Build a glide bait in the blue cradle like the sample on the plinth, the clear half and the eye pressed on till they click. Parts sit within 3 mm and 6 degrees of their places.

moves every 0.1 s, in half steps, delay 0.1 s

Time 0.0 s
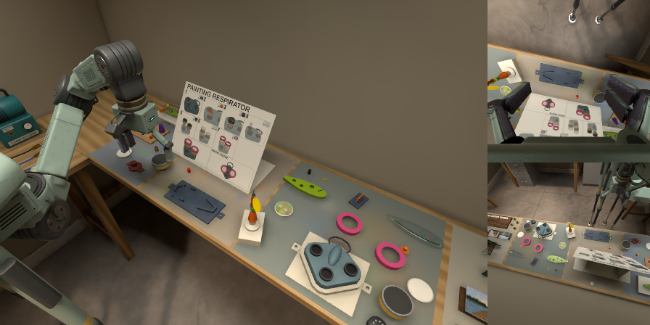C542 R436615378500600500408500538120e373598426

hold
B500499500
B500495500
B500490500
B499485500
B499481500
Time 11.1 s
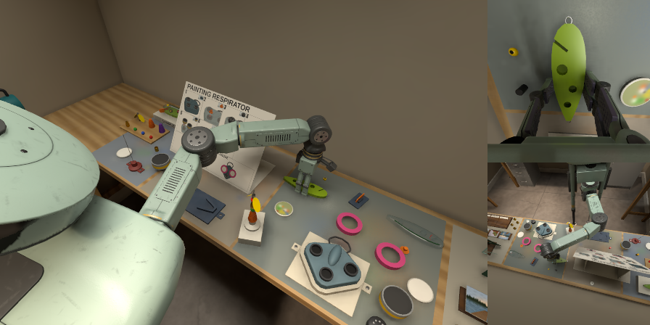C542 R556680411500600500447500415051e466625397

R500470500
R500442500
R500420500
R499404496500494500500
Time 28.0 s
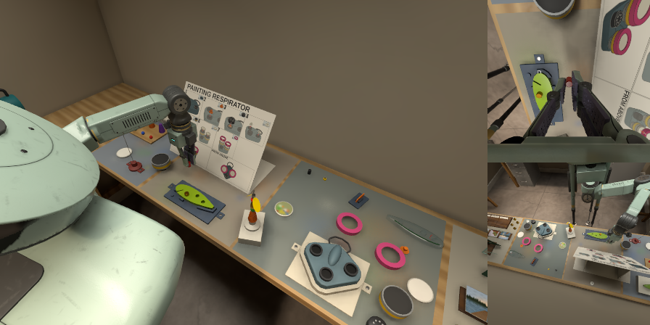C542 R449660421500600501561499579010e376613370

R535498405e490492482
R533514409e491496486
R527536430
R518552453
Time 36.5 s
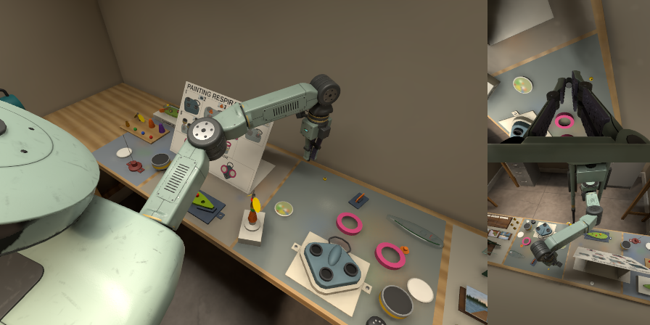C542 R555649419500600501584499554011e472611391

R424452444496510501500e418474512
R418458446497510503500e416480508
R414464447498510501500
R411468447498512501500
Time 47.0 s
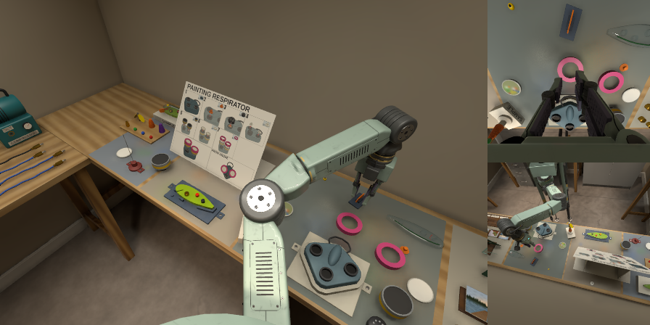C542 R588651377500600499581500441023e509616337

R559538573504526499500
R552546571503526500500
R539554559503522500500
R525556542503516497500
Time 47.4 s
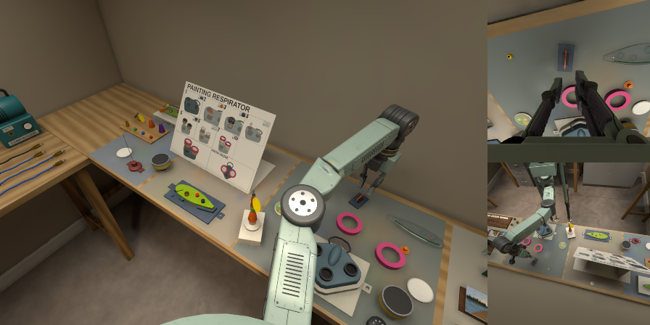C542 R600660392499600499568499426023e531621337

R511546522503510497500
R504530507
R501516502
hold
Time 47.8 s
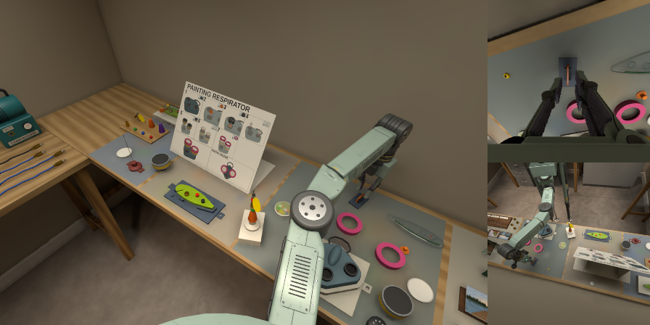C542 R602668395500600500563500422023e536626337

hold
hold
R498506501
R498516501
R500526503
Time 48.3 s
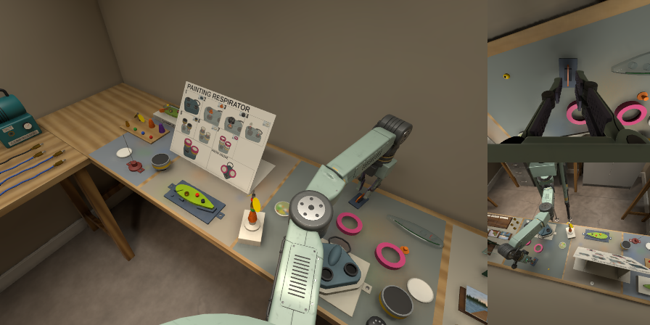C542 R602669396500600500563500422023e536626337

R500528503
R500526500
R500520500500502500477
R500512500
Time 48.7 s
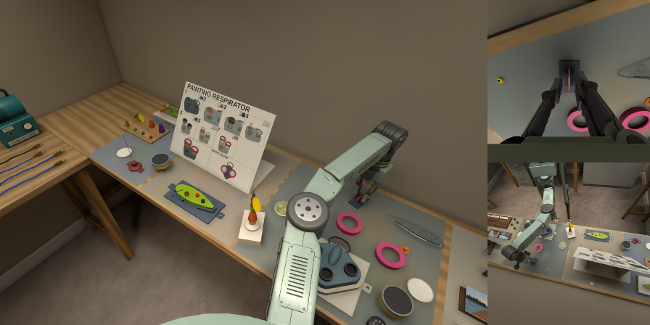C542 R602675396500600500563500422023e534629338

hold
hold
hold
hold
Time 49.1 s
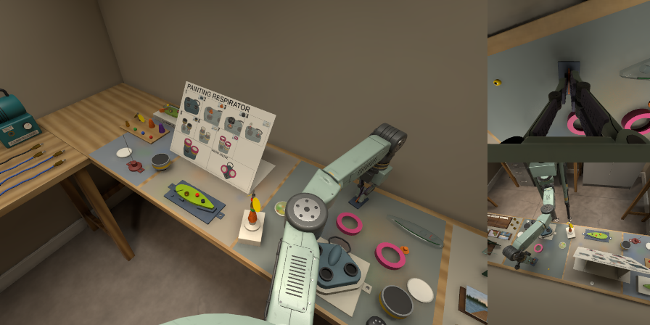C542 R602676396500600500562500422003e534630338

R500488500
R497470500
R484446500
R466430500500504500500
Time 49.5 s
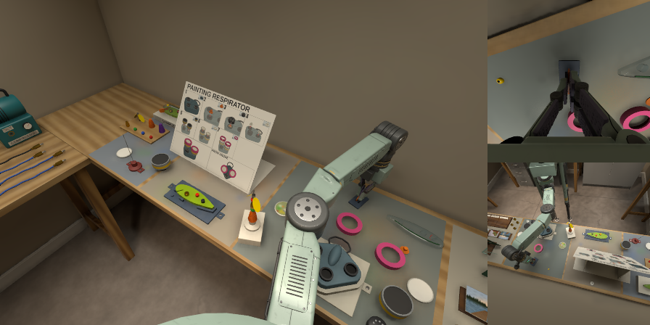C542 R602673396500600500562500422002e534628338

R436434502501506502500
R412444504500506503500
R399456504498506501500
R395466502497506500500
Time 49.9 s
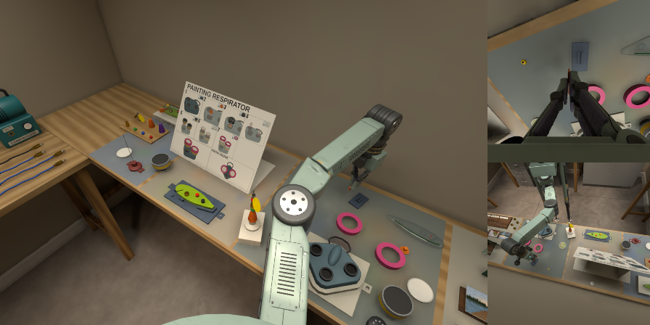C542 R589659397500600501560501420002e524621338

R390474503500506500500
R393480504500506500500
R390482503498506501500
R389484502498508501500e416504484
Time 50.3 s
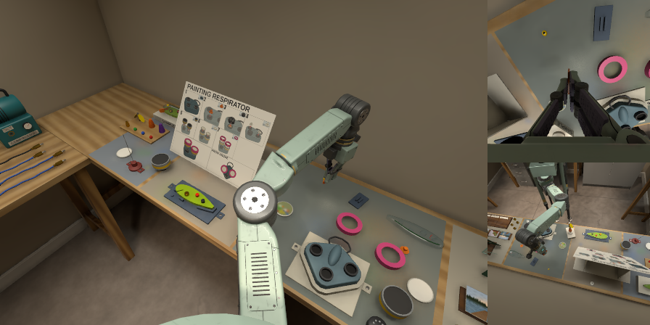C542 R566653397500600502556501417002e503618337

R392488502500508500500e419492479
R393492504500506500500e423482471
R390492503498506501500e432482469
R390494503498506501500e436494470
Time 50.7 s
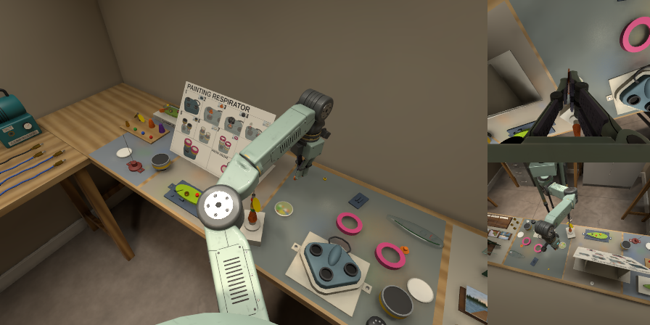C542 R545650398500600502552501414002e484616333

R390496503501506502500e437502472
R392498502501506502500
R390498503500506500500
R392500505500506500500
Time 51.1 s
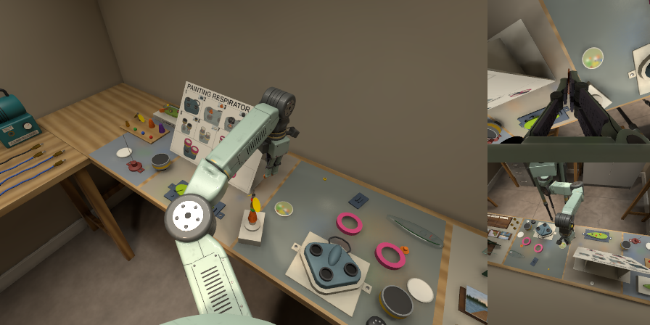C542 R517649399500600502547502412002e470616326

R390502503501506502500
R392504502501506502500
R393506504500506500500
R389510505500506500500
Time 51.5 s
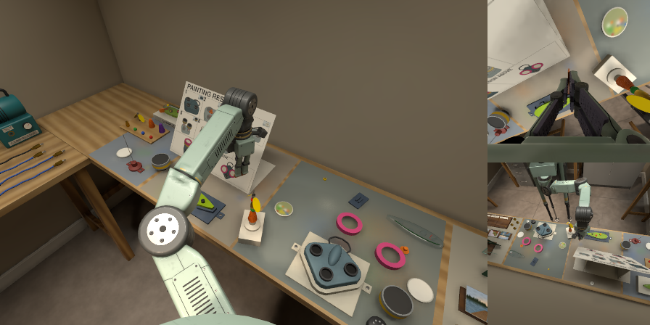C542 R493649400500600503543503410002e460617319

R388512503501508502500
R392514502501508502500
R395518502501506502500
R390522503498506501500
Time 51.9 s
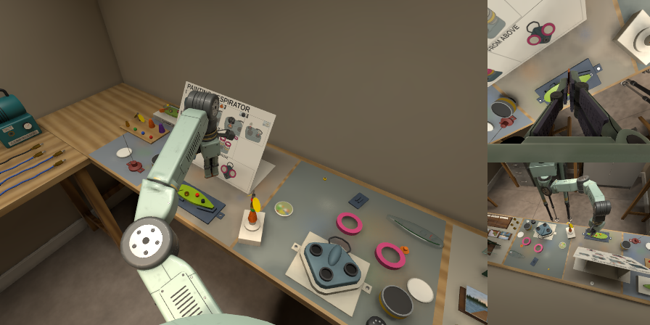C542 R469652401500600503538503407002e453619314

R393528504500506500500
R402538504501506502500
R422554503501506502500
R444564502501504502500
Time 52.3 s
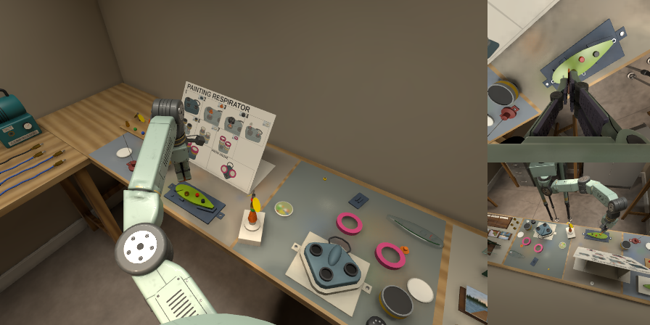C542 R446658401501600503533503406002e450623313

R473554502
R493534501
R502516499
R502506499
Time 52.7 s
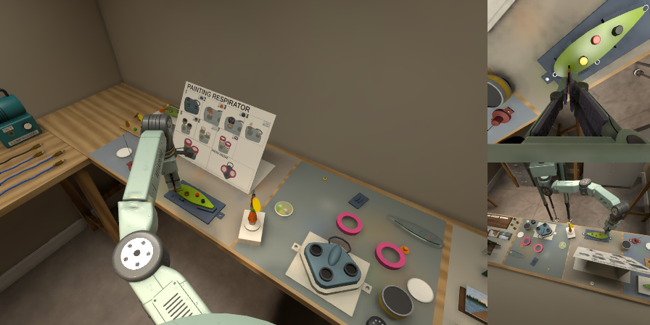C542 R438669402500600503532503405002e448628312

hold
hold
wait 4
R501500502
R501502502498500501500
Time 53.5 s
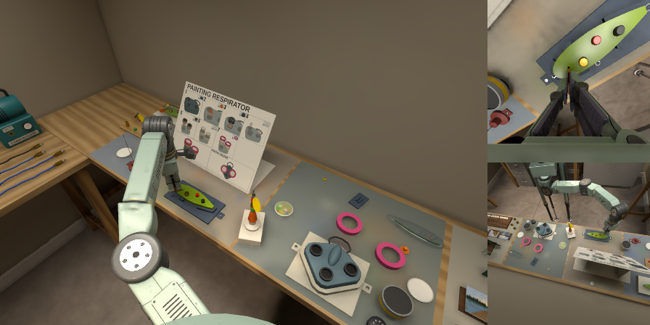C542 R439670402500600503532503405002e447629312

R501504502
hold
R500502500
R500502500
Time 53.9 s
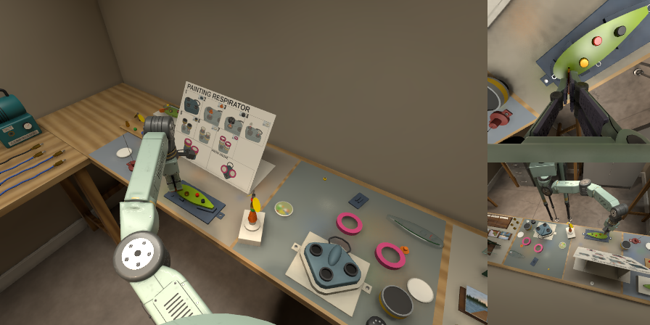C542 R439671402499600503532503405002e448629312

hold
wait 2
R500504500
R500510500
R501514502
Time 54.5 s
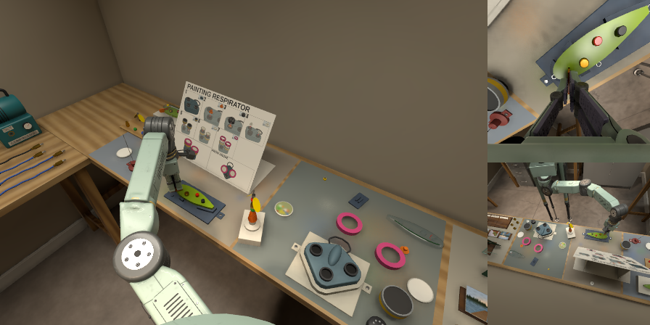C542 R439671402499600503532503405002e448629312

R501516502
hold
R500504500
hold
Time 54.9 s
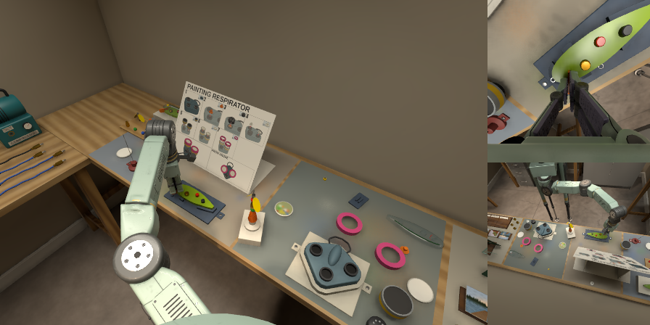C542 R439674402499600503532503405002e447630312

hold
R500500500500500500510
R500500500500500500507
hold
hold
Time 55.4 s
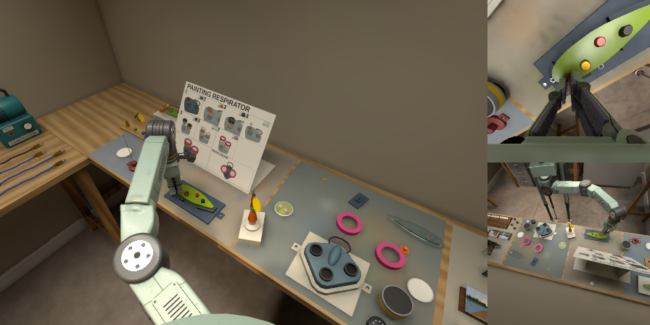C542 R439674402499600503532503405010e447630312

hold
hold
R500486500
R504470502500502500504
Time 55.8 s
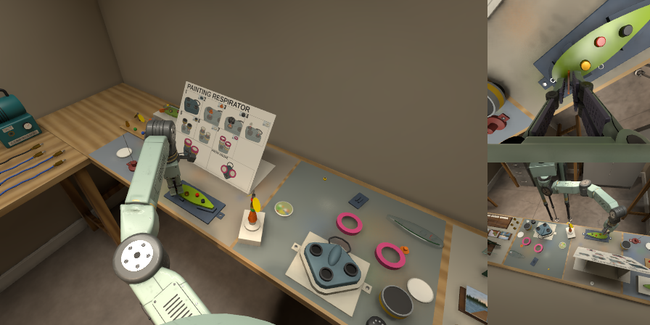C542 R439674402499600503532503405013e447630312

R522450510500506500500
R544440518500510500508
R573444515500512500500
R593454508498514501508
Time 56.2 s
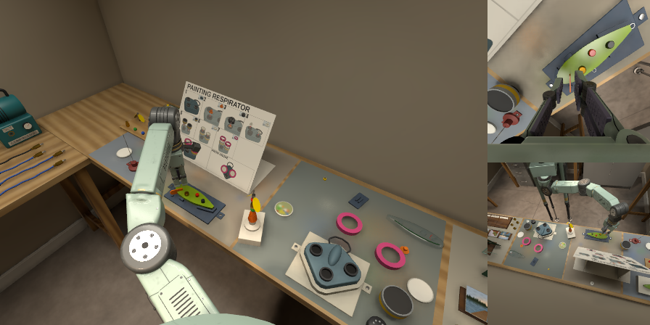C542 R446663405500600503527503404022e451625315

R603464502498516501500
R608470498500516500509
R609476492500516500500
R610480491499516498508
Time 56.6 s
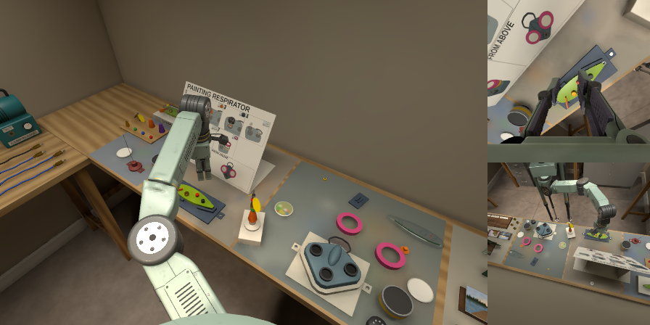C542 R469655404499600503515503401034e455621317

R607484491499514498500
R607486488499514498508
R611488485499516498500
R608490485499516498508e531502524
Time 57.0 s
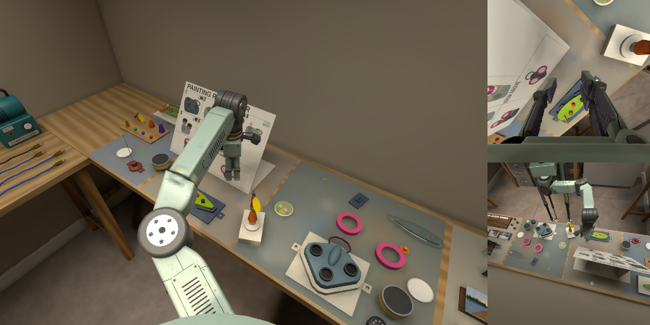C542 R490652402499600502505502400043e460619320

R611492485499516498500
R612494484500516500508
R608494482500516500500
R611494482499516498508
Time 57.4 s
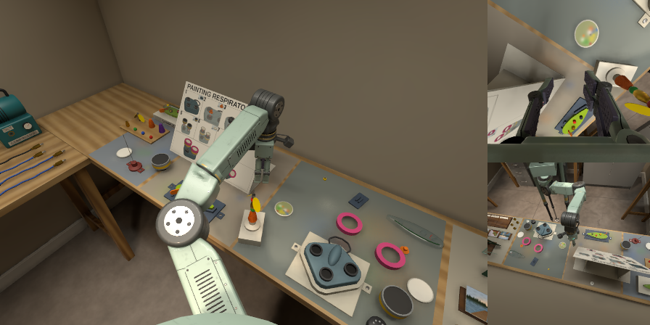C542 R517650398499600502492502400057e468618325

R609496484499514498500
R608498482499514498508
R608500479500516500500
R605500479500516500506
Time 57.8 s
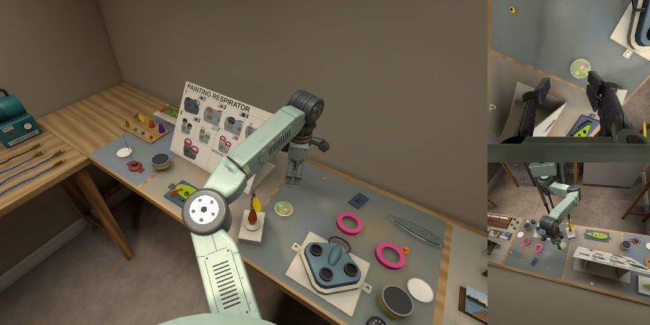C542 R541649394500600501480501402068e480617331

R608500479500516500500
R608500479499514498500
R607502478499514498500
R608504477502516499500
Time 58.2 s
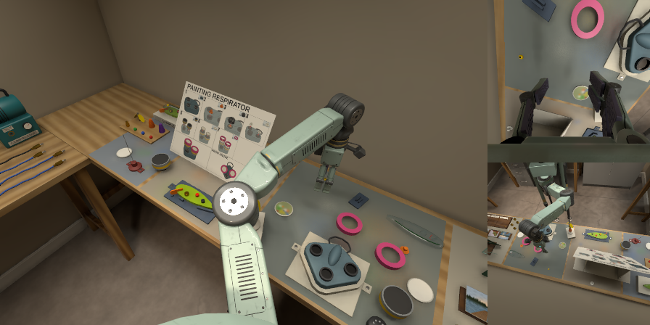C542 R564650389500600500469500405071e495616335

R607506478502516499500
R606506476500516500500
R606510473500516500500
R606510473500514500500
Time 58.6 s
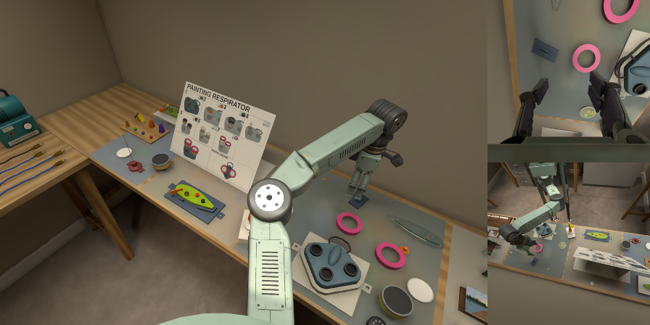C542 R588651384500600500458500409071e513616337

R607512472500516500500
R603516470502516499500
R604518468502516499500
R604520468500514500500
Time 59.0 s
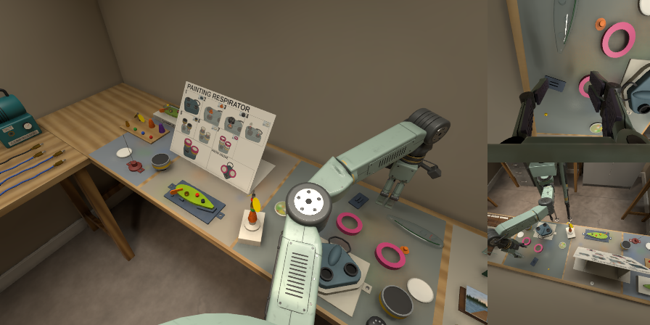C542 R611654377500600500447500415071e533617335

R602528463500514500500
R591538459502516499500
R569550458500514497500
R543558461499510498500
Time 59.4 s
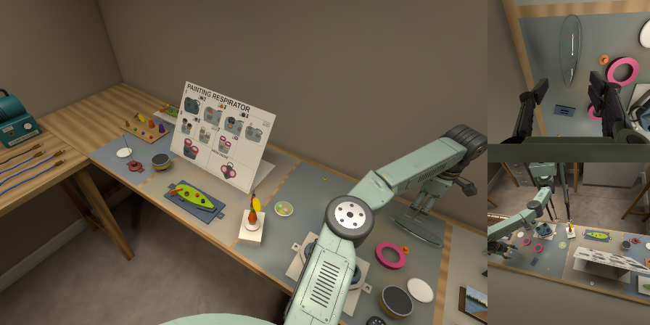C542 R632661369499600500438500422071e553621329

R520552478500506500500
R505536493
R500518500
hold
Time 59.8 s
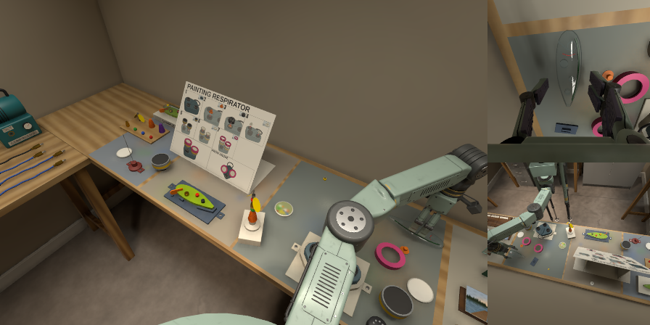C542 R636671364499600500435499424071e555626329

hold
hold
R498500501
hold
R498500501
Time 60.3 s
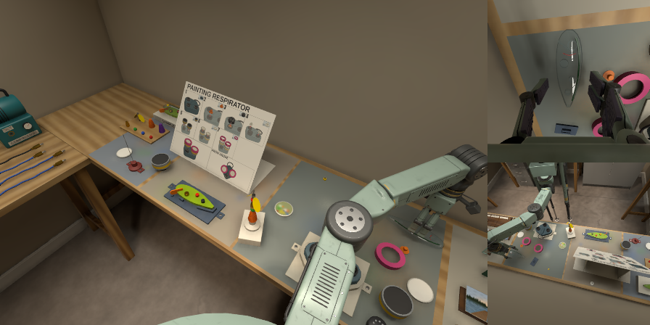C542 R636671365500600500435500424071e555626329

hold
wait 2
R500510500502502499500
R499520498
R500530500
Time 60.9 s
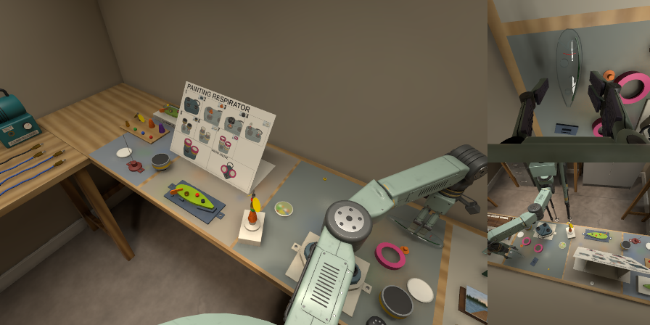C542 R636672365500600500435500424071e554626330

R500532500
R500530500
R500522500499500498470
R500514500
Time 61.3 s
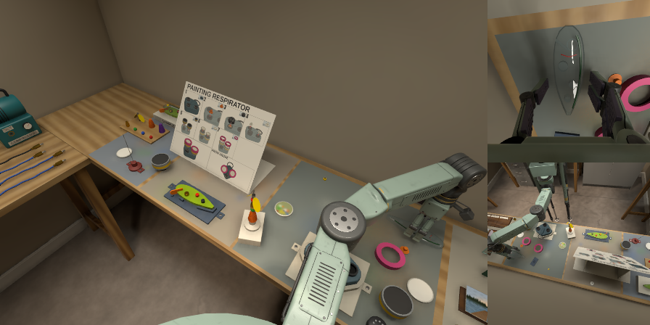C542 R636678365500600501435500424071e552629331

hold
hold
hold
hold
